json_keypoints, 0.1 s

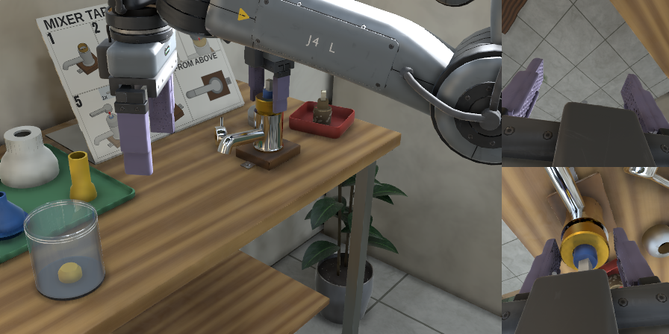R 343 -411 972, 0 0 -100, 68 -74 0, 64. L 427 114 1134, 0 0 -100, 0 -100 0, 94. Base. Camera 238 740 1453, 11 -87 -48, -99 -12 0
{"right": {"points": [342.4, -411.5, 1092.0, 314.5, -380.6, 972.0, 371.0, -442.0, 972.1]}, "left": {"points": [426.6, 114.2, 1254.1, 426.6, 57.2, 1134.1, 426.6, 171.2, 1134.1]}, "base": [0.0, 0.0, 0.000]}

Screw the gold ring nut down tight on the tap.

{"right": {"points": [342.6, -411.5, 1092.0, 323.0, -389.6, 972.1, 362.6, -432.7, 972.0]}, "left": {"points": [426.6, 113.9, 1254.0, 426.7, 56.9, 1134.0, 426.7, 170.9, 1134.0]}, "base": [0.1, -0.1, 0.000]}
